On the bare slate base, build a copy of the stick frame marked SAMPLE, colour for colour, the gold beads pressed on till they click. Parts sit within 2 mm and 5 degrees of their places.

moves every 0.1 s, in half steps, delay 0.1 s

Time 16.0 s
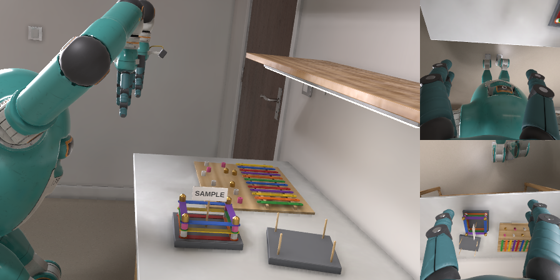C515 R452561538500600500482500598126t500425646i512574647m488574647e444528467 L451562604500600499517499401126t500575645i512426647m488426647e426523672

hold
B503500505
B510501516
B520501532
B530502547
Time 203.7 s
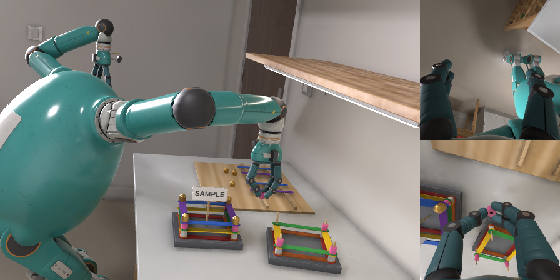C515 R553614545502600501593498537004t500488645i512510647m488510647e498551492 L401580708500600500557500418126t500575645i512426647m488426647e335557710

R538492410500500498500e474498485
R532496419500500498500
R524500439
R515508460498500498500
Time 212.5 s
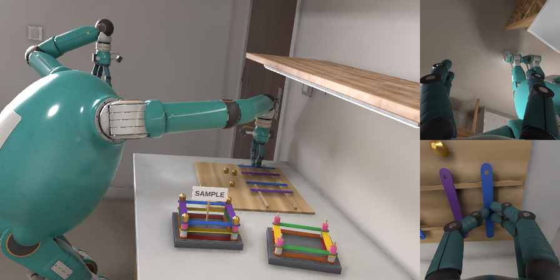C515 R561628663499600500488500599001t500490644i512509645m488508646e522572599 L401580708500600500557500418126t500575645i512426647m488426647e334557710

R510456451500514500500t500506497i500496498m500495498
R518470422500524500500t500507497i500495498
R523486402500532500500t500508496m500494497
R524494392500534500500t500509496i500494497m500493497
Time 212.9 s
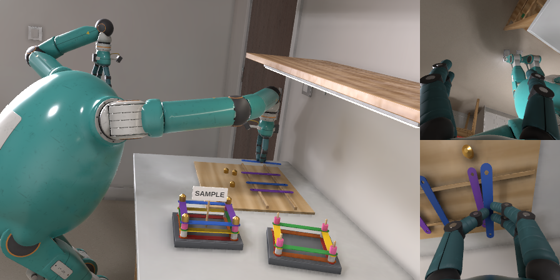C515 R564620650500600500502500600001t500490644i512508645m488508646e528567586 L401580708500600500557500418126t500575645i512426647m488426647e335557710

R524494390500536502500i500493497e524486392
R524494390500536502500t500510495m500492497
R524496392500536502500t500511494i500492496m500491496
R524496394500536502500
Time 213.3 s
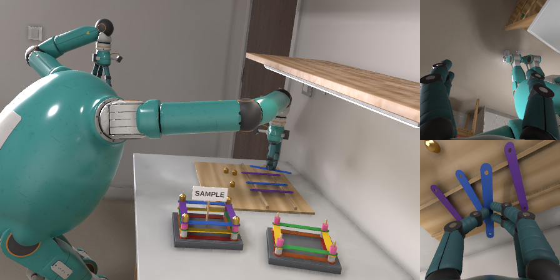C515 R569619626500600500529500596001t500490644i512508645m488508646e534564562 L401580708500600500557500418126t500575645i512426647m488426647e334557710

R524494394500534500500
R524494392498534500500
R524494392498536502500
R524492394500536502500e481488427
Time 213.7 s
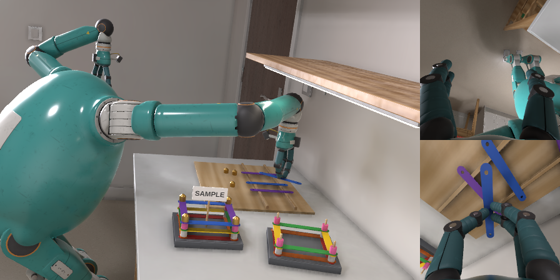C515 R574618602500600500554500584001t500490644i512508645m488508646e533563541 L401580708500600500557500418126t500575645i512426647m488426647e334557710

R524492392500536500500e479484431
R526490392500536500500e476484436
R524490394500534502500
R524488392498536502500
